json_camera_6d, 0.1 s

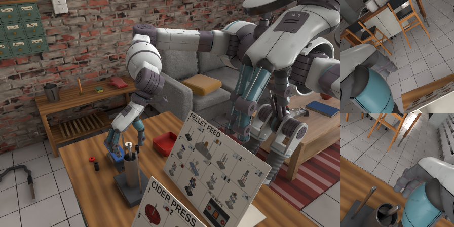R -154 122 930, 3 86 50, -85 29 -44, 73, tips 21 11 153, 34 105 155, 9 104 154. L 156 -4 425, 3 86 51, 76 -34 55, 119, tips 21 14 152, 30 -130 154, 6 -130 154. Base. Camera 793, -3 -86 -51
{"right": {"position": [-0.154, 0.122, 0.930], "rotation": [0.530, 0.413, -0.741, -0.848, 0.291, -0.444], "gripper": 0.073, "thumb": [0.021, 0.011, 0.153], "index": [0.034, 0.105, 0.155], "middle": [0.009, 0.104, 0.154]}, "left": {"position": [0.156, -0.004, 0.425], "rotation": [-0.645, -0.373, 0.667, 0.764, -0.345, 0.546], "gripper": 0.119, "thumb": [0.021, 0.014, 0.152], "index": [0.030, -0.130, 0.154], "middle": [0.006, -0.130, 0.154]}, "base": [0.000, 0.000, 0.000]}

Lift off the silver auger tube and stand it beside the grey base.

{"right": {"position": [-0.154, 0.126, 0.932], "rotation": [0.530, 0.412, -0.741, -0.848, 0.290, -0.444], "gripper": 0.073, "thumb": [0.021, 0.011, 0.153], "index": [0.034, 0.105, 0.155], "middle": [0.009, 0.105, 0.154]}, "left": {"position": [0.156, -0.004, 0.425], "rotation": [-0.645, -0.373, 0.667, 0.764, -0.345, 0.546], "gripper": 0.119, "thumb": [0.021, 0.014, 0.152], "index": [0.030, -0.130, 0.154], "middle": [0.006, -0.130, 0.154]}, "base": [0.000, 0.000, 0.000]}
